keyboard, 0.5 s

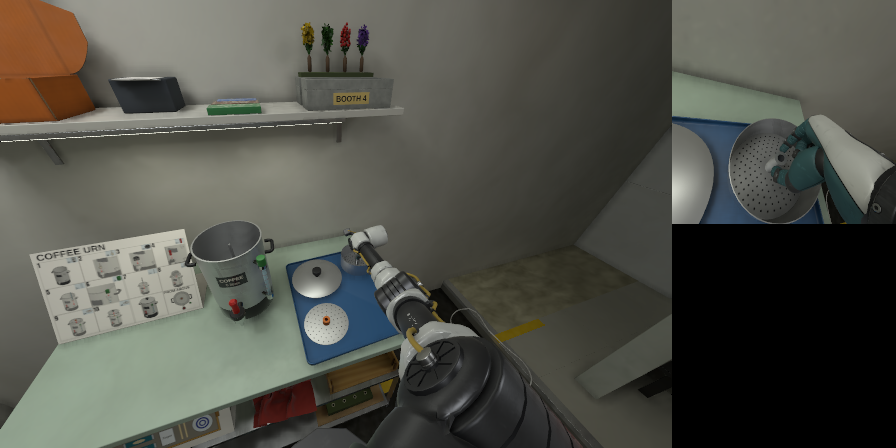R 105 683 732, -21 98 3, 13 0 99, 12, tips 15 27 124, 15 66 126, 6 43 74, -10 40 66, -21 39 59. Base. Head -46 35. Camera 747, 1 58 82, 100 -1 0

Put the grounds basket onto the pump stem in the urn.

> x12 thumb 2 18 -6 index 4 -21 -6 middle 0 0 -3 ring 0 0 -3 little 1 0 -2
